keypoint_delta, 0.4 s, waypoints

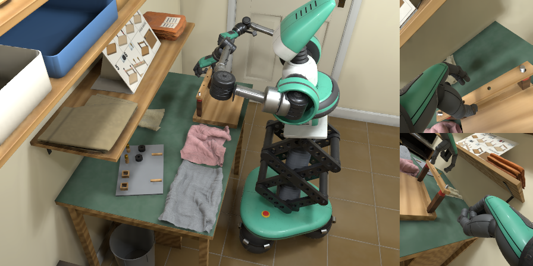R 132 1123 1913, -40 86 -32, -68 -51 -53, 0, tips 35 65 102, 20 42 64, 5 40 64, -10 38 59, -22 37 55. L 35 1090 1633, -2 100 3, 97 2 -22, 52, tips 14 -13 125, 24 -80 126, 7 -80 126, -10 -40 66, -22 -39 60. Base. Camera 1286, 0 67 74, 100 0 0

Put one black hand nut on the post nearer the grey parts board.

R500500500t500500501i500500500m500500500r500499500l500500500 L490476451505500489499501501t500500500i500500500m500500500r500500500l500500500 B500500500
